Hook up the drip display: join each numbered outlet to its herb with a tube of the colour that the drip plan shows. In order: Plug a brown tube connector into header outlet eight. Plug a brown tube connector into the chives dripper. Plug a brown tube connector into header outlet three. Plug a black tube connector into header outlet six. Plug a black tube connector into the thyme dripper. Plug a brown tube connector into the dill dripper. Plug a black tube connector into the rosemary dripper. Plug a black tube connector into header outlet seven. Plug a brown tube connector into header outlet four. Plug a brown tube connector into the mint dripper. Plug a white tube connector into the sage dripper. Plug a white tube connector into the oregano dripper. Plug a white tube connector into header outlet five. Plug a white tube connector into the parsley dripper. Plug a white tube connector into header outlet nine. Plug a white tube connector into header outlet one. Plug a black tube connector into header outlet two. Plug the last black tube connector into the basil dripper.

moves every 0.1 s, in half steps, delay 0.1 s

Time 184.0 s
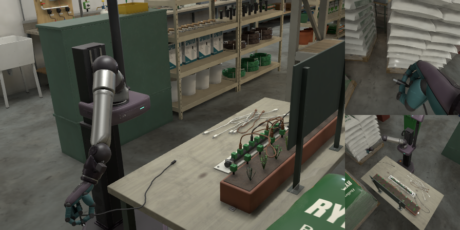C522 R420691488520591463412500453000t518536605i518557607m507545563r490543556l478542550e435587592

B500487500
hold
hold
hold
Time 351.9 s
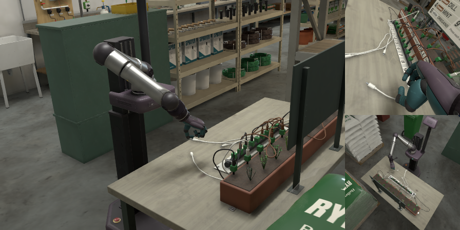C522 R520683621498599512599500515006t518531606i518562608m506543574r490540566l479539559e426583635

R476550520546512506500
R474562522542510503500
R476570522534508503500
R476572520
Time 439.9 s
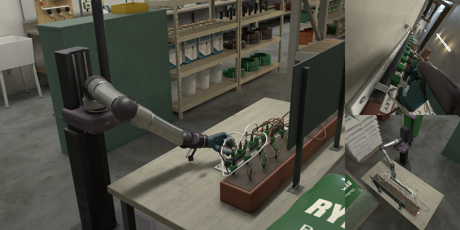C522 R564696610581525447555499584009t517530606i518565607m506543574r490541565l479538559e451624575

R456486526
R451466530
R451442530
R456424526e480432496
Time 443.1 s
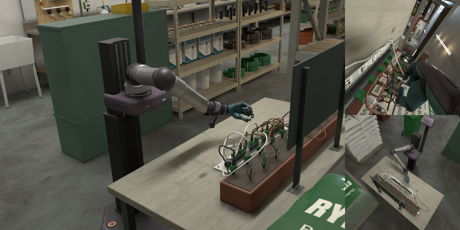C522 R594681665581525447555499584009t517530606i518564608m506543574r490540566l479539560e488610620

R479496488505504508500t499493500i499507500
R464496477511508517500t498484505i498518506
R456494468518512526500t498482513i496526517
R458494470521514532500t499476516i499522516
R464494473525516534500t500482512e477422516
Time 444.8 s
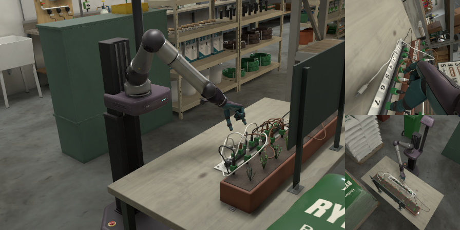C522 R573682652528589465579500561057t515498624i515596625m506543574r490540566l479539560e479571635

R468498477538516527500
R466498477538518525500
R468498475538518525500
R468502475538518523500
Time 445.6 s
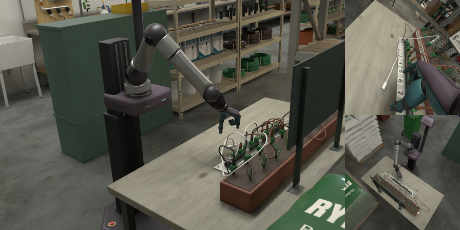C522 R562684645498600505589500545057t515498624i515596625m506543574r490540566l479539560e482567640

R475530484541518517500e515546467
R477542484541516515500
R479554486539516515500
R479564486527510510500
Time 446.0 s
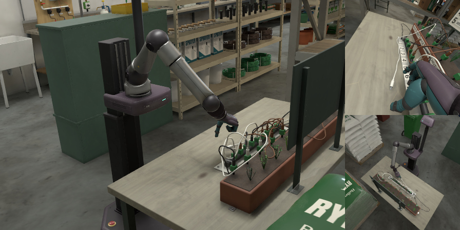C522 R558688644489595528593500536057t515498624i515596625m506543574r490540566l479539560e484574635

R483562491516506505500
R486546495
hold
hold
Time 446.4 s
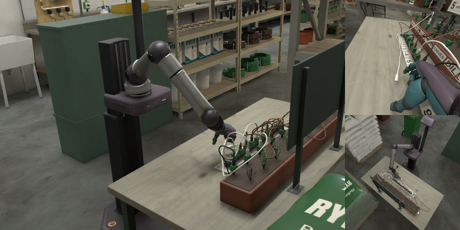C522 R555698642487590541595500531057t515498624i515596625m506543574r490540566l479539560e485584629

hold
hold
R498510500
R498522502
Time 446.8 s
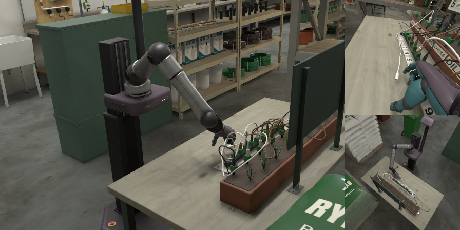C522 R554699642487590541595500531057t515498624i515596625m506543574r490540566l479539560e485585628

R498534502
R498536502
R498534502
R498528502498500500500
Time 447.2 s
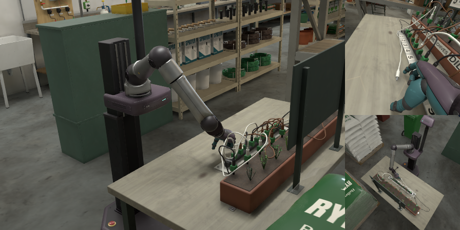C522 R554705642487590541595500531057t515498624i515596625m506543574r490540566l479539560e486589626

R498524504
R498518504
R493510509
R489504517
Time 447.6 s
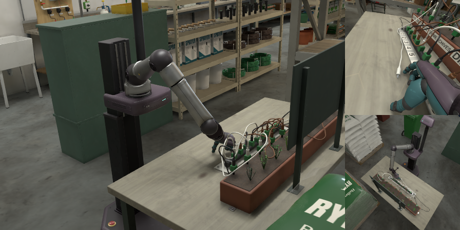C522 R554709642487591540595500531057t515498624i515596625m506543574r490540566l479539560e486591625

R481500531
R476500542
R469498564
R463498583
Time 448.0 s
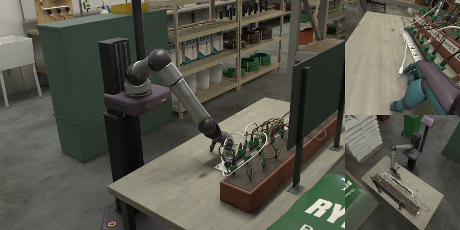C522 R551709647487591540595500531057t515498624i515596625m506543574r490540566l479539560e485591625

R462498599e486486501
R465498605
R476500600
R485498587
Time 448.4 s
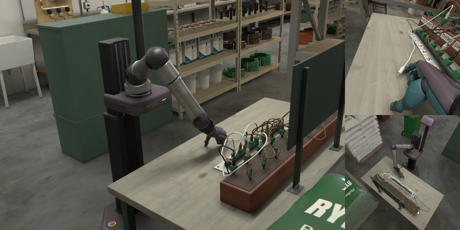C522 R546709663487591540595500531057t515498624i515596625m506543574r490540566l479539560e482588625

R492498572
R495498558
R498498546
R499498536
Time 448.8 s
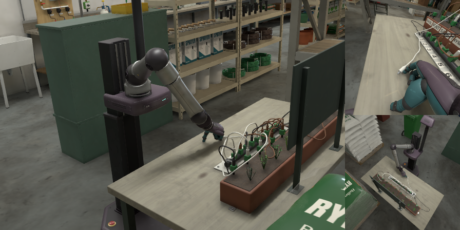C522 R545709674487591540595500531057t515498624i515596625m506543574r490540566l479539560e482589624

R498488524
R497474514
R498458504
R500448502t500505500i500494500
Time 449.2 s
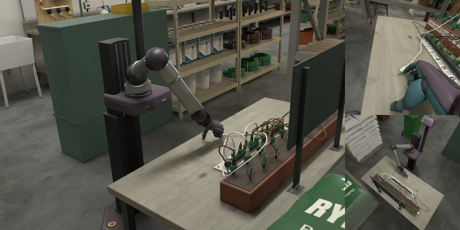C522 R545707678487591540595500531057t515498624i515596625m506543574r490540566l479539560e482589624

R500444502t501509496i500488490
R498446502t500512490i500488489
R498460500t501512484i501489484
Rt501510486i502490490
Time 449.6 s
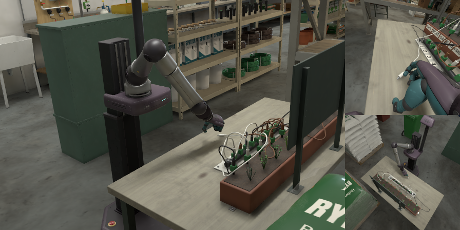C522 R545698678487591540595500531039t515509618i515582616m506543574r490540566l479539560e480581628

Rt501511491i501490494
Rt501511496i501491498
Rt501512499i501488500
Rt501509500i501495500
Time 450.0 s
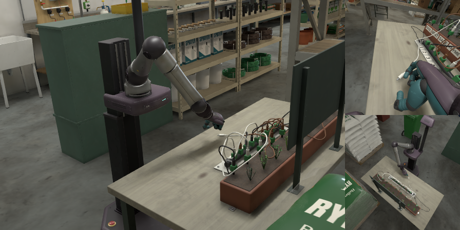C522 R545696678487591540595500531019t517522606i517570608m506543574r490540566l479539560e480578630

Ri501495500
Rt500503500i500497500
Rt499496499i500495498l500500499
Rt500496500i500498500l500500499
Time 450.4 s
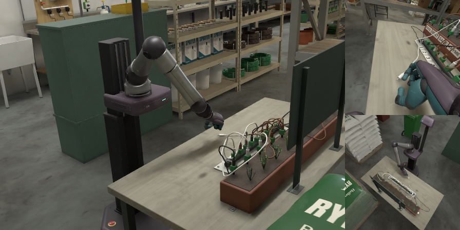C522 R545696678487591540595500531008t517530607i518564608m506543574r490540566l479539560e480578630

Rt500500499i500497499
R500494502500498500500t501500500i500500501l500500501
R508476503500488500500t500504500l500500501
R516458505500476500500t501505499i501496498m500501499r500500499l500500499e532458547
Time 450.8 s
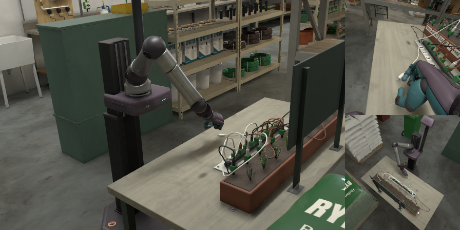C522 R545696678486591540595500532009t518528606i518562608m506543574r490540566l479539560e480578630

R520450506500464500500t500502500i500500499m500501500r500501500l501500500e541456558
R522452506500458500500i500501500l501500500e546464556
R524458506500454500500t499500501r500500501l500500501
R526462506500452500500
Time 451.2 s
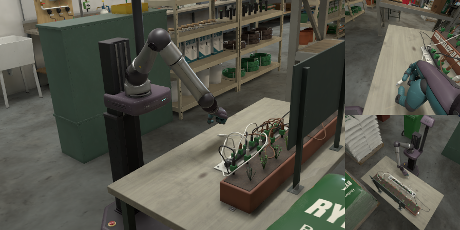C522 R548689679479591537587500549007t518531606i518562607m506544574r490541566l479539560e485572638

R530468506500452500500t500501500
R533474509500452500500
R539482509500452502500
R541488509500452502500
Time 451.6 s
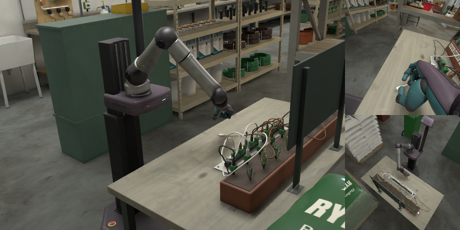C522 R553684680470591530571500571006t517532606i518562608m506544574r490540566l479539560e493571643

R543498510500452500500
R541506509500454500500
R539514509500454500500
R533522509500452500500
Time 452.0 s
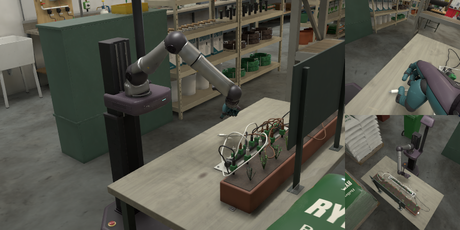C522 R560684681463591521550500587006t517532606i518562608m506544574r490540566l479539560e503577646

R526532506500452500500
R518540505500452500500
R512550505500454500500
R510558505500460500500
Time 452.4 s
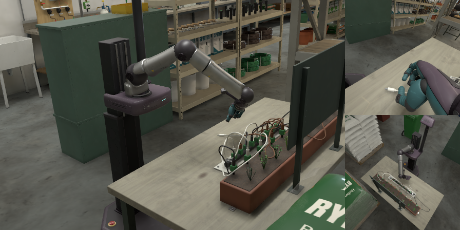C522 R565690681458591509521500598006t517532606i518562608m506544574r490540566l479539560e515590650

R508564503500474500500
R506560502500486500500
R502542500
hold
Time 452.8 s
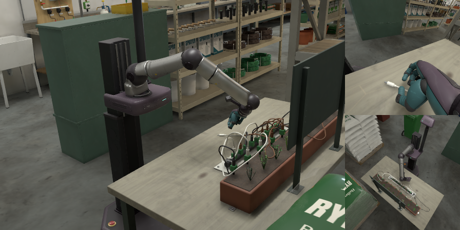C522 R566699682457590504510500600006t517532606i518562608m506544574r490540566l479539560e520598652

hold
hold
hold
R481512506
R465526513500502500500
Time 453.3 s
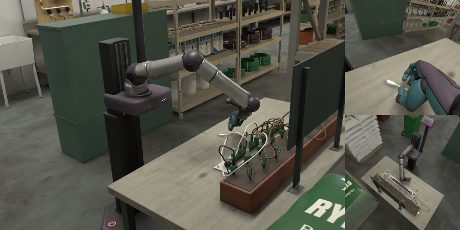C522 R567701682457590504509500600006t517532606i518562608m506544574r490540566l479539560e521600652

R454536518
R454536516
R465536513500502498500
R473534510
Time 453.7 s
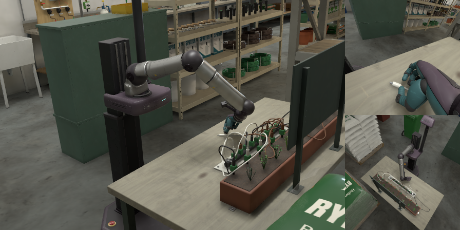C522 R560707684457590504510500599006t517532606i518562608m506544574r490540566l479539560e520600651

R483532507
R492526503
R496522500
R498518500
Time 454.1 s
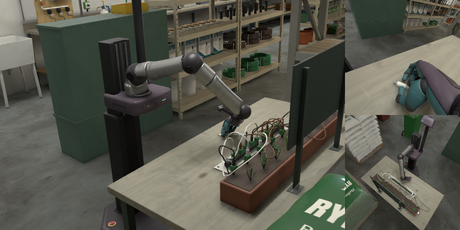C522 R558712685458591505511500599006t517532606i518562608m506544574r490540566l479539560e520602649

hold
hold
hold
hold
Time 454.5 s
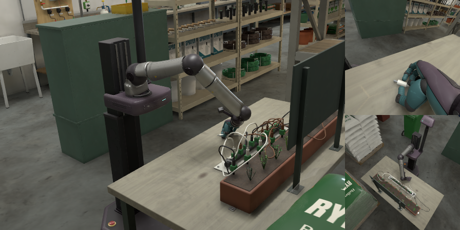C522 R558714685458591505511500599006t518532606i518562608m506544574r490540566l479539560e520604649

R498498500
R498496500
Ri499500500
hold
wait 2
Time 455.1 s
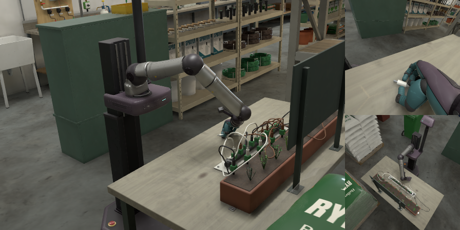C522 R558713685458591505511500599006t518532606i518563608m506544574r490540566l479539560e520603649

Rt500505500i501495500
hold
Ri501495500
Rt500500499i500497499
Rt501507495i501491494m500500498r500500498l500500498
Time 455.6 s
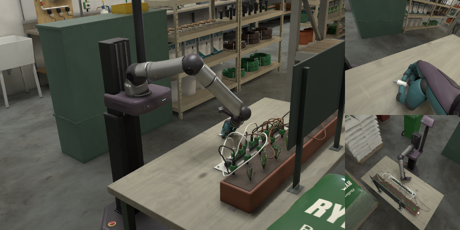C522 R558713685458591505511500599001t518535607i519559608m506544574r490540566l479539560e520603649

Rt502514491i503485490m500500497r500500497l501500497
Rt502516490i503485490m500500497
Rt502517491i504484491m500500497r500500497l501501497
Rm500500497r500500497
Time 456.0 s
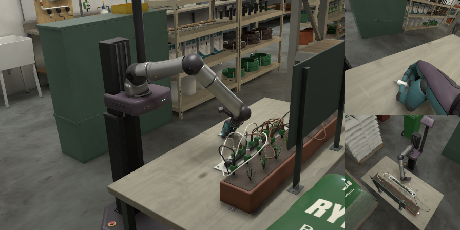C522 R558713685458591505511500599000t518536605i519558607m506544571r490540564l479539557e520603649

Ri503484490m500500497r500500497l500500498
Rm500500497r500500497l500500498
hold
R496496500m500500497r500501497l500501498
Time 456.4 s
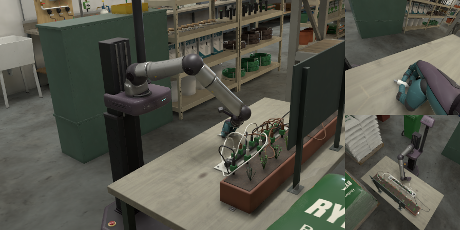C522 R558713685458591505511500599000t518536606i519558608m506544567r490540560l479539555e520603649

R496484500
R498466500m500500497l500501498
R502442500m500501498r499501498e489458507
R506422502500502496500e483442509
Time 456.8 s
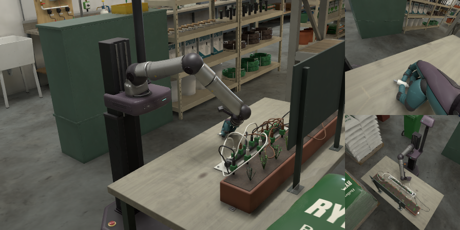C522 R558710685458591504511500599000t518536606i519558608m506544564r491541558l479541552e519600650

R516402505499504486500
R526390506498508474500r500502499l500501499
R532392507495510461500
R533402509494514455500
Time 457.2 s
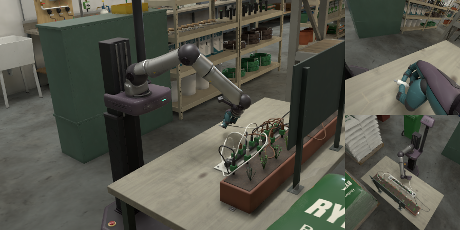C522 R561698686464593505513500599000t518536606i519558608m506545563r490542556l478541551e515590650

R539412509492514453500
R547420512492514453500
R557430513490514453500
R565442515490514453500
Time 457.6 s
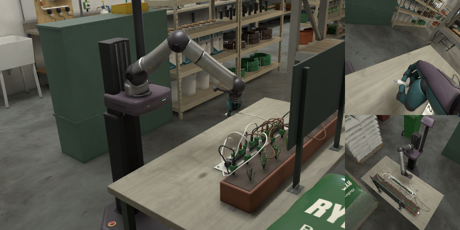C522 R569683687489599502520500598000t518536606i519558608m506545563r490543556l478542551e505575650

R571454518488514453500
R577464518488514453500
R581472519486514453500
R583478521486514453500
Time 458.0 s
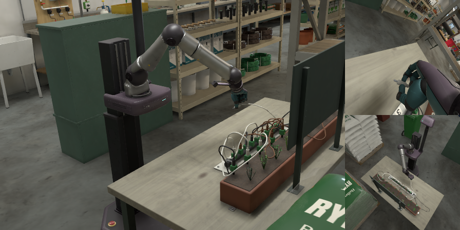C522 R581675690515599495528500596000t518536606i519558608m506545563r490543556l478542551e500569652

R583482521484514453500
R583484521484514453500
R583484521482514452500
R585486519482514452500
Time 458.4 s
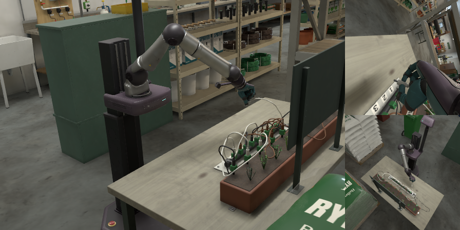C522 R596672692538591485536501593000t518536606i519558608m506545563r490543556l478542551e502570653

R585488511480514454500
R586490503480514454500
R585494489478514454500
R580502479478514456500e541560489
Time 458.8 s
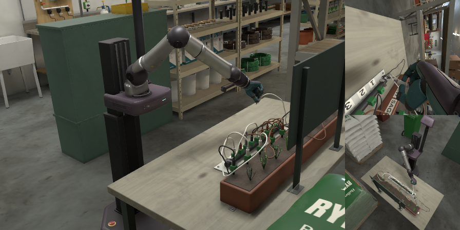C522 R611669694558576472543501590000t518536606i519558608m506545563r490543556l478542551e507573655

R577512466476514456500
R572524460475514458500
R557548463477512462500
R543568469483510468500
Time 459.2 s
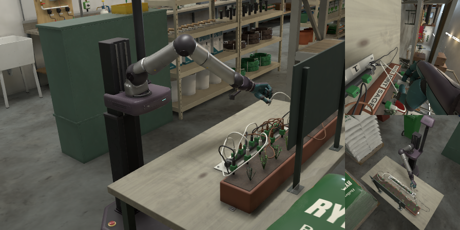C522 R626670688572553456551501586000t518536606i519558608m506545563r490543556l478542551e515587652

R524578482488506479500
R511574491493504487500e525590484
R502562496
R498550498
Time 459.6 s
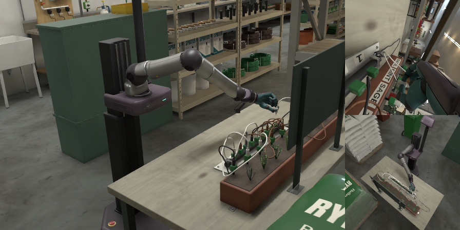C522 R631681684576542450554501584000t518536606i519558608m506545563r490543556l478542551e519599650

R498540498
R498532500
R498520500
hold
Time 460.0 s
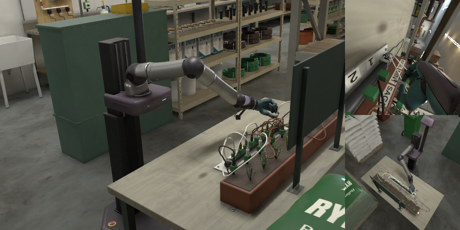C522 R631689684576541450555501584000t518536606i519558608m506545563r490543556l478542551e521608649

R496502500
hold
hold
hold
R500504500501500492500
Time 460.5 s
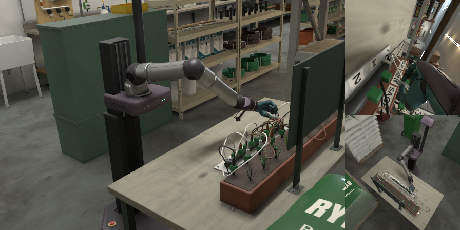C522 R631690684576541450555501584000t518536606i519558608m506545563r490543556l478542551e521608649

R502508500501502486500
R502510498501502486500
R500508498501502490500
R498506500
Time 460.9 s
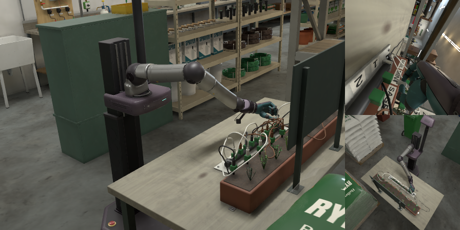C522 R632691684578537449555497583000t518536606i519558608m506545563r490543556l478542551e521613647

R496508500
R498508500
R498508500
R498508500
